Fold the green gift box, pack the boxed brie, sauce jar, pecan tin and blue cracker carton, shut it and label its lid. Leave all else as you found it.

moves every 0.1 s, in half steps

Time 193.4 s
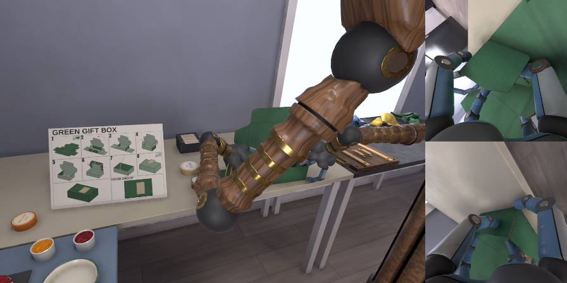C526 R614644492473581553410500456009t500494673i564500679m499523679r422497681e735584471 L556645484578557524445582483054t500544678i582499683m500470679r399498681e508602364

Rt500486504m502508500
Rt500495502m502508500
Rt500502501m503504500
Rt500505501m503500500
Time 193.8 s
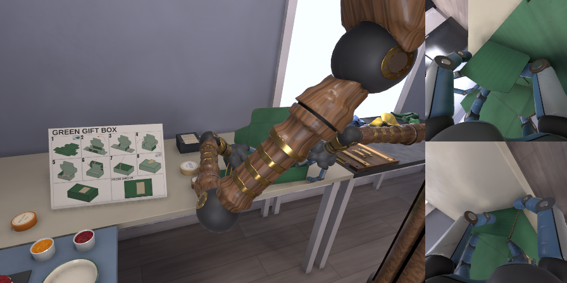C526 R614644492473581553410500456024t500487677i564500679m499530679r422497681e735584471 L556645484578557523445582483054t500544678i582499683m500470679r399498681e508602364

Rt500504500m504493500
Rm503492500
Rt500501500m503492500
Rt500499501m503491500
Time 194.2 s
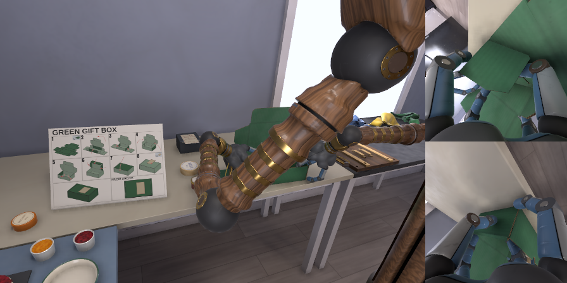C526 R614644492473581553410500456016t500490677i564500679m500526680r422497681e735584471 L556645484578557523445582483054t500544678i582499683m500470679r399498681e508602364

Rm503490498
Rm502491497
Rt500501499m501495496
Rm500502498
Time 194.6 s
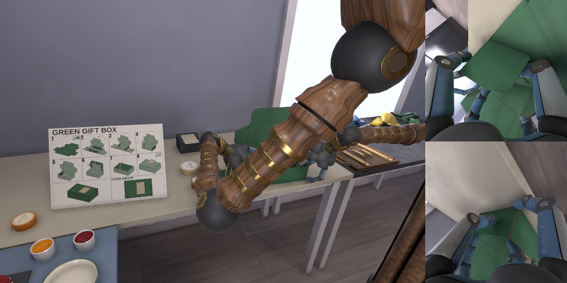C526 R614644492473581553410500456013t500490677i564500679m500522680r422497681e735584471 L556645484578557523445582483054t500544678i582499683m500470679r399498681e508602364

Rm499508500 Lt500500502i507500500r500500502
Rm499508500 Li511500500r503500503
Rt500499501m499507499 Lt500500502i512500499r506500504
Rt500500501m500501498 Lt500503502i509501499r506502504
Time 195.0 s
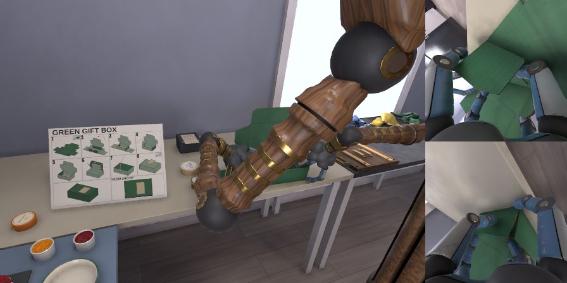C526 R614644492474581553410500456022t500490677i564500679m499531679r422497681e735584471 L556646484578557523445582484050t500540678i593498682m500470679r398497682e508602364

Rt500501500m500495499 Lt500508502i499500500r503503502
Rt500501499m501491500 Lt500513502i494500500r497504500
Rm502492500
Rm502492500
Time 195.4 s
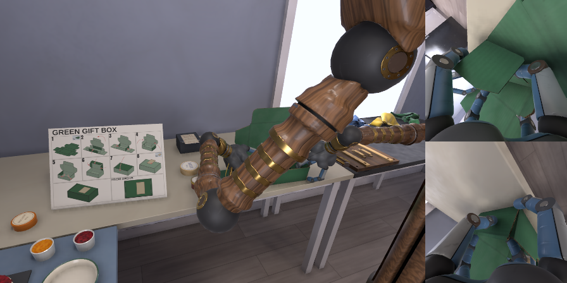C526 R614644492473580553410500456017t500491677i564500679m500527680r422497681e735584471 L557646485579557524445582484052t500542678i590499682m500470679r393500682e508602364

Rt500499501m502491499 Lt500506501i494500501r494497496
Rm501490498 Lt500508502i492500501r493494496
Rt500500499m499491497 Lt500510503i489500502r493492496
Rt500501499m498494496 Lt500513504i488500502r499497499
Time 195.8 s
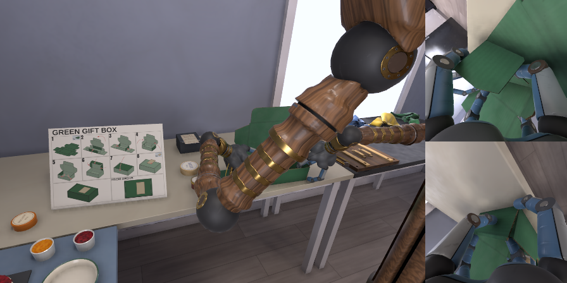C526 R614644492473581553410500456012t500490677i564500679m500522680r422497681e735584471 L557646484579557523445582484052t500542678i588498683m500470679r386494678e508602364

Rm497501498 Lt500515504i487500502r506501502
Rm496508500 Lt500517504i487500501r511505504
Rm497508500
Rm498507499 Lt500505502i504500499r502503502
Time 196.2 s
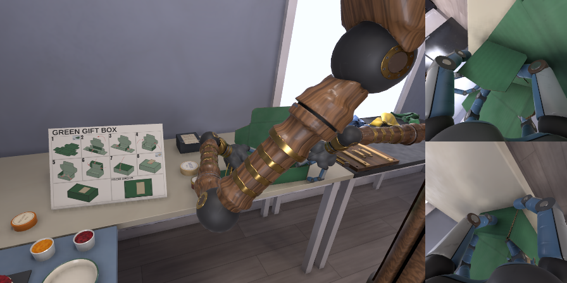C526 R614644492474580553410500456019t500491677i564500679m497529679r422497681e735584471 L557646484579557523445582484053t500543678i584499683m500470679r394498681e508602364

Rm501502499 Lt500506502i508500498
Rm504496499 Lt500507502i511500497r499500501
Rm507490499 Lt500510502
Rt500511495m506492501 Lt500513502i500501500r503498500
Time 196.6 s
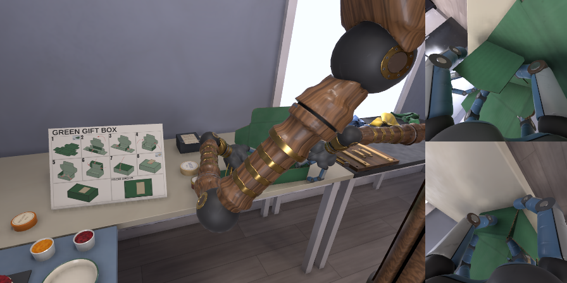C526 R614644492474580553410500456017t500491677i564500679m499527679r422497681e735584471 L557646484579557523445582484052t500541678i594499681m500470679r389499680e508602364

Rt500514493m503490499 Lt500515503i495500502r499498499
Rt500513494m500483491
Rt500514492m499484491 Lt500503502i495500501r501499500
Rt500516488 Lt500505503r505500501
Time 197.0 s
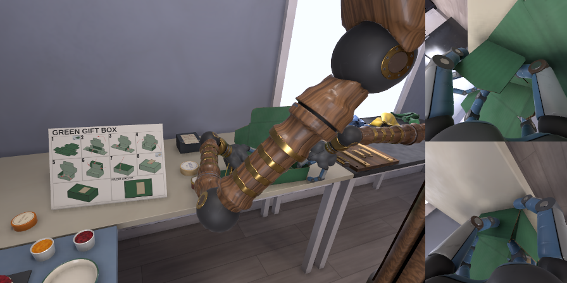C526 R615645492474580553410500456004t500498675i564500679m501522678r422497681e736584471 L557646484578558523445582484052t500542678i590499682m500470679r390497680e508602364

Rt500512490 Lt500506504i494500501
Rt500508493 Lt500509504i493500501r505501501
Rt500505495 Lt500513504i491501501
Rt500504495 Lt500516503i490501501r502501501
hold
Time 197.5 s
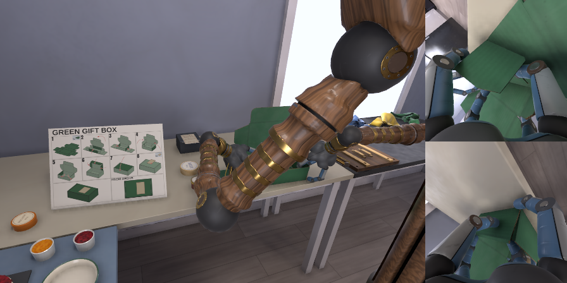C526 R614644492474580553410500456005t500497674i564500679m501521677r421496681e735584471 L557646484578558523445582484052t500542679i588499682m500470679r394499681e508602364

hold
Rt500506496
Rt500509493
hold
Rt500508494
R501498496t500508494
R500496494
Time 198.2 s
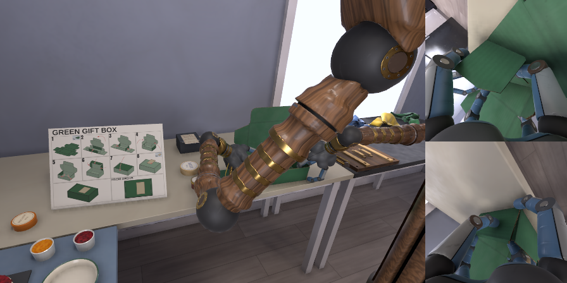C526 R614644492473580553410500456004t500497673i564500679m501520677r421496680e735584471 L557646484579557523445582484052t500542678i588499682m500470679r393499681e508602364

hold
hold
hold
R500500497497500497500
R500500497494500497500
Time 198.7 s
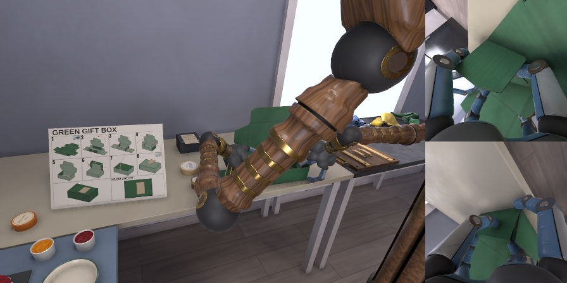C526 R614644491474581553410500456004t500496673i564500679m501520677r421495680e735584472 L557646484579557523445582484052t500542678i588499682m500470679r393499681e508602364

R499502499492498497500
R500506500489498494500e494502503
R500508497487500493500t500510493r502501501
R500508497486500494500t500511491r506501501
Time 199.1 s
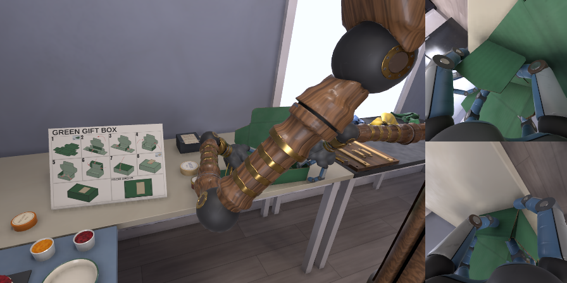C526 R614645491476584548410500456004t500496674i564500679m500520677r418495679e734585472 L557646484579558523445582484053t500542678i588499682m500470679r393499681e508602364

R499512499486498494500t500513490m500490494r510499501
R499514499487498493500t500515489r511499501
R500514497487500493500t500517487m500490495r513498502
hold
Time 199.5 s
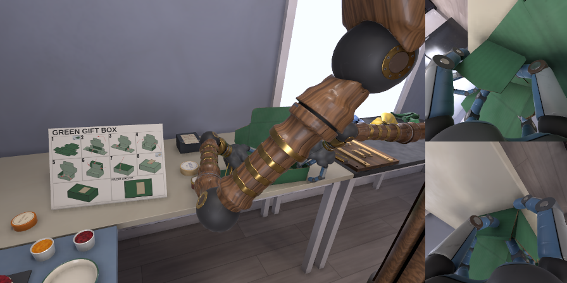C526 R615645491477585547410500456004t500497673i564500679m500521678r417496679e733584472 L557646484579558523445582484053t500542678i588499682m500470679r394499681e508602364

hold
hold
hold
hold
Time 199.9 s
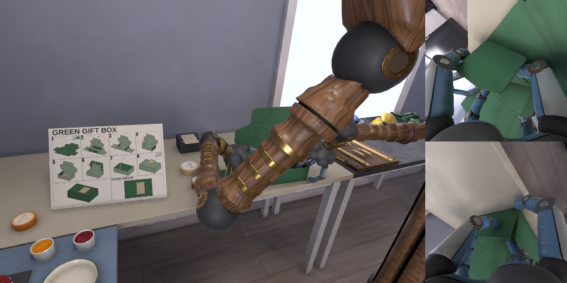C526 R615645491477585547411501455004t500497673i564500679m500521678r417496679e733584472 L557646484578558523445582484053t500542678i588499682m500470679r394499681e508602364

R499510496492500497500
R499506496497500500500
R499504496501500501500
R499500496503500503500t500504496r511498501
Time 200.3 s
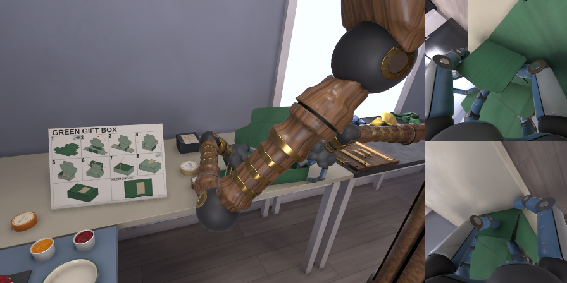C526 R615645491475583550411500455004t500498672i564500679m500522678r421495681e735584472 L557646484579558523445582484053t500542678i588499682m500470679r394499681e508602364

R499496496506502503500r509498501
R499494496507502504500r506500501
Rt500507494r503502500
R501498499501500501500t500511492m501490495r500503500
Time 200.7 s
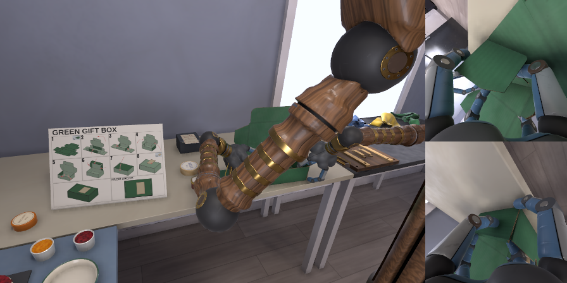C526 R614644491473580554410500456004t500496673i564500679m500520677r425494681e735585471 L557646484579557523445582484053t500542678i587499682m500470679r394499681e508602364

Rt500514489
hold
R500498497t500494503m500507500r500499500
Rt500490503m500509501
Rt500486504m500509500
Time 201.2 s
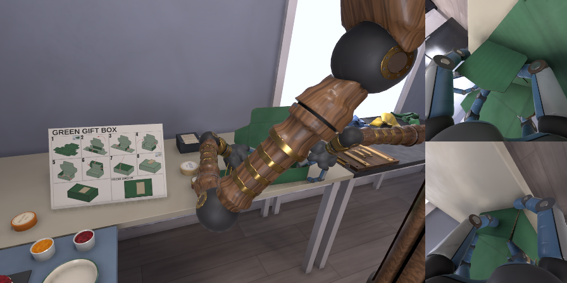C526 R614644491473580554410500456014t500492674i564500679m500526678r424494681e736585470 L557646484579557523445582484053t500542678i586499683m500470679r394499681e508602364

Rt500486504m500507501
Rt500502498m501502500r500501500
Rt500509497m501496500
Rt500510497m502492500
